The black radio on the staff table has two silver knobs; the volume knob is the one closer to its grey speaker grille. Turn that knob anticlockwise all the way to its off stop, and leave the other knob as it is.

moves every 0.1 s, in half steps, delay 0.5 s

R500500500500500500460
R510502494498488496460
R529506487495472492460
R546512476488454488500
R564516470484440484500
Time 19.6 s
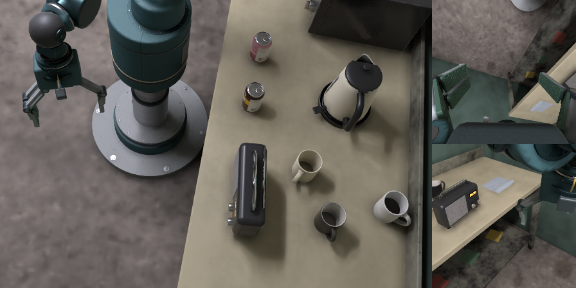C567 R431867422507597476598499521164e496718561

R570518467478432482460
R572516464473430482460
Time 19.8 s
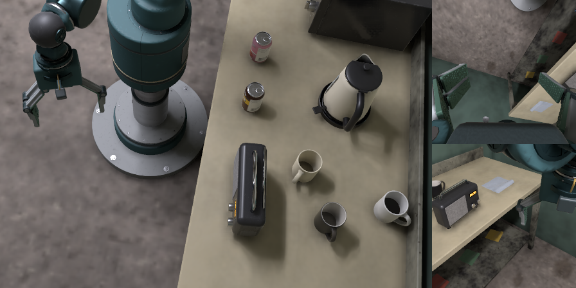C567 R431867422507597476598498522164e496718561

R574516465468430483460
R575518463465430484460
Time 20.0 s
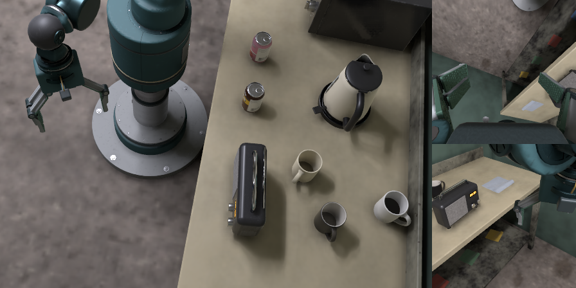C567 R435868420513596475594496535164e495718560

R579518465463430488460
R578518462460432488460
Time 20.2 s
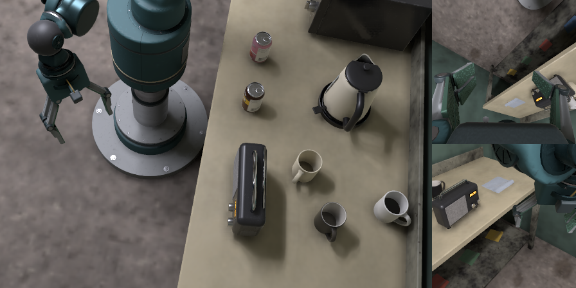C567 R443870417525593473582495557130e492718555

R581518462456432488460
R582520460453434489460
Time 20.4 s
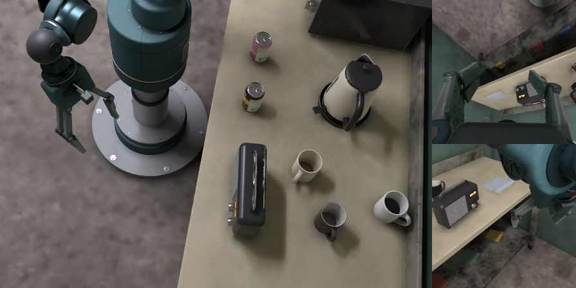C567 R451872413537589471563499577124e489717549

R586520460452436490460
R586520460450438494500
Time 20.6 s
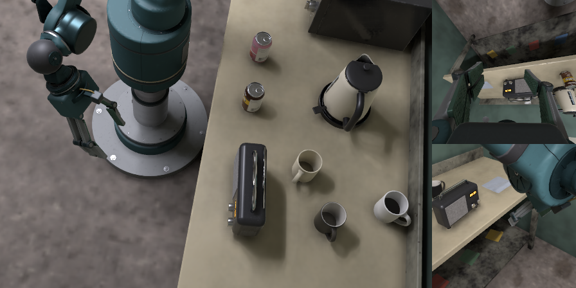C567 R459874409548583471541508591093e485718542

R586520460450440494460
R589520459449442496500
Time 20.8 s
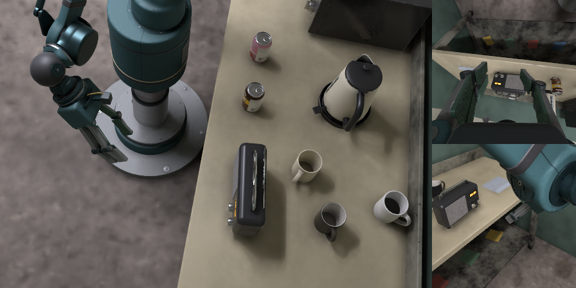C567 R468876405558577472517522596084e481718534

R586522456449446496500
R587522458450448498500
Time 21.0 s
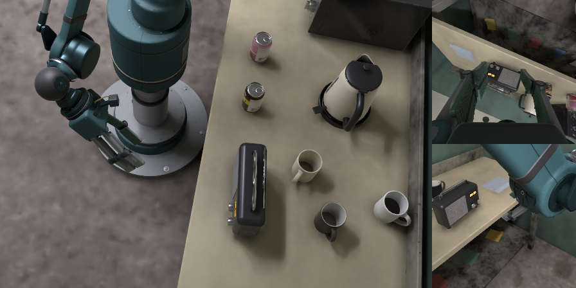C567 R477878400566570474494539592084e476720524

R585522457450452498500
R588522461451454501500
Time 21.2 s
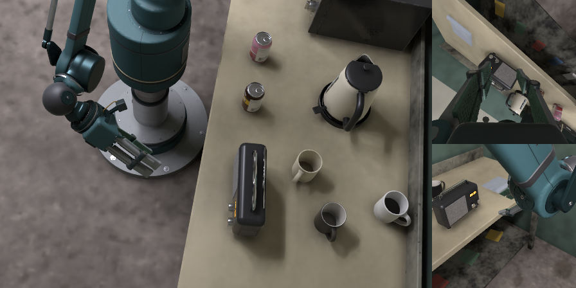C567 R487880396573565478474556579055e474722514

R582520463454456503500
R580518463456460504500
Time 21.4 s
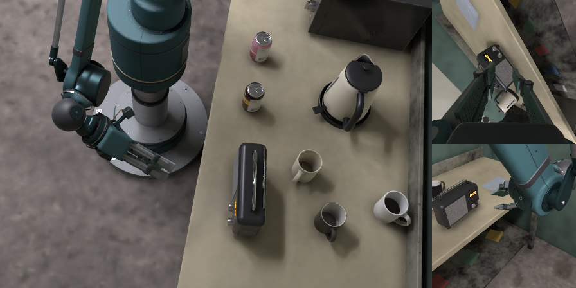C567 R497883391578561482460569560044e472724505

R566516467463468504500
R549512476471476502500
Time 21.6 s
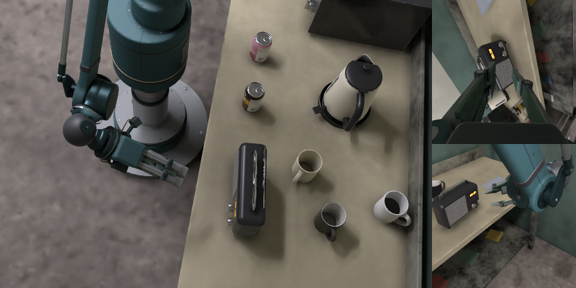C567 R506885386581557487450579536043e472727496

R530508485483486502500
R512504495493496500500
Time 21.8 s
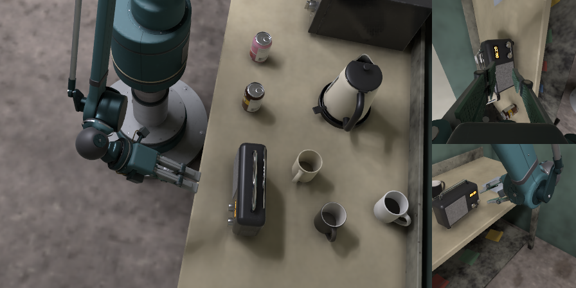C567 R516888382582556491445583512043e474730488

hold
R498500499
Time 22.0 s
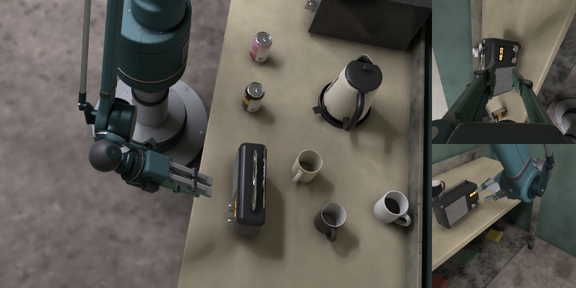C567 R524890378582556494443582491043e477732483

hold
R500504500
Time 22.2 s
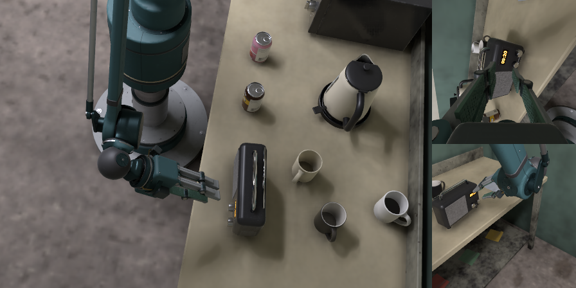C567 R529891376582557496444580479043e479734479

R500518500e498518499
R500534500e500536500
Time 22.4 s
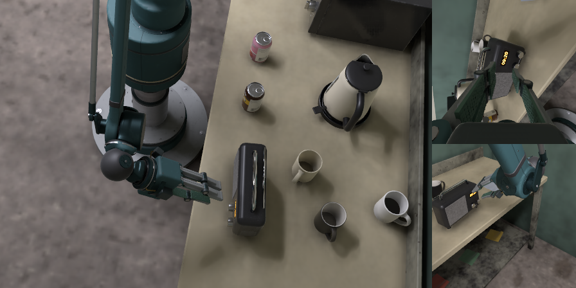C567 R529891376582557496444579477043e479734479

R500546500e499548497
R500552500e498550492
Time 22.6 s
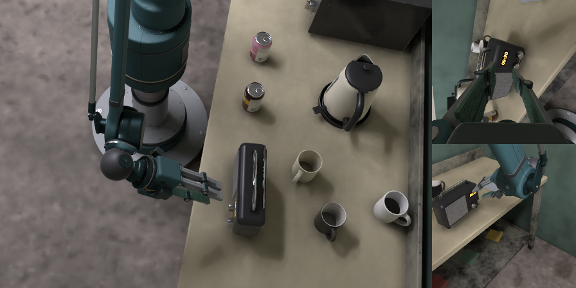C567 R529891375582557495444580477043e479734479

R501552498e498548492
R500546500e499544495
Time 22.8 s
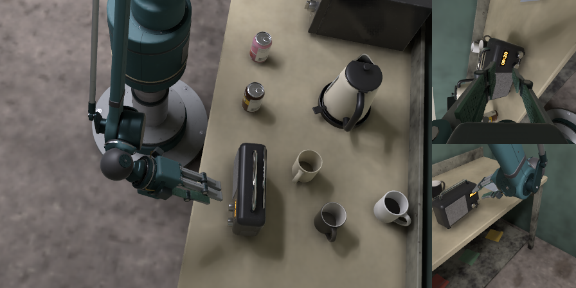C567 R529892376582557495444580477043e479734478

R500534500e500538504
R500520500e501528510
